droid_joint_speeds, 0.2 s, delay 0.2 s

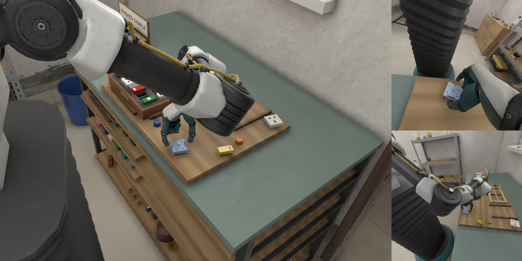R joints -10 55 89 92 -95 -85, 224 -427 63, -30 1 -95, 4 100 0, 36, tips 15 12 124, 15 82 126, 6 44 74, -10 41 66, -22 39 59. Torso joints 438. Base. Camera -459 -249 743, 70 -24 -67, -28 -96 4

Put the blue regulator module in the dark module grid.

[0.05, -0.07, -0.08, -0.08, -0.03, -0.05, 0.63, 0.000, 0.000, 0.000, 0.000, 0.000, 0.000, 0.000, 0.000, 0.000, 0.000, 0.000, 0.000, 0.000, 0.000, 0.000, 0.000, 0.000, 0.000, 0.00]
